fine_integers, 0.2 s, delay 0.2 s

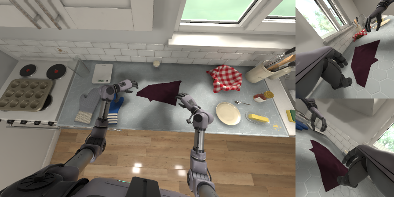R 504 -179 92, 37 30 -88, 68 56 48, 39, tips 15 20 124, 23 74 125, 5 74 125, -13 74 122, -34 75 109. L 542 174 95, 25 -35 -90, -60 68 -43, 40, tips 15 -19 124, 23 -74 126, 5 -74 125, -13 -75 122, -34 -75 109. Base. Camera 215 9 797, 36 6 -93, 16 -99 0
50428,-17901,9204,12177,25811,6580,3939,1489,1974,12432,2294,7423,12533,500,7404,12508,-1322,7441,12180,-3395,7511,10938,54180,17426,9517,-10320,27710,-6410,3966,1483,-1942,12431,2288,-7376,12578,500,-7442,12530,-1325,-7466,12174,-3391,-7491,10939,0,0,0

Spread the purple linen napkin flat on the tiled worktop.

50450,-17891,9111,12176,25798,6577,3954,1454,1924,12399,2324,7449,12580,500,7464,12532,-1345,7488,12178,-3432,7486,10939,54092,17145,9061,-9511,27366,-7020,3975,1549,-1916,12398,2325,-7369,12581,500,-7440,12533,-1360,-7452,12173,-3431,-7481,10941,7,6,0
